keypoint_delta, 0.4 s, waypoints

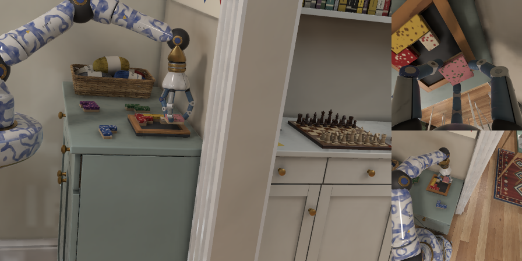R -14 478 1722, 6 100 -5, 71 -8 -70, 58, tips 0 -38 147, 29 17 146, -33 20 147. Base. Camera 541, 3 29 96, 99 -12 0

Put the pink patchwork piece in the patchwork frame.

R498501502511499489490502510t500505499i496497499m507496498 B500500500
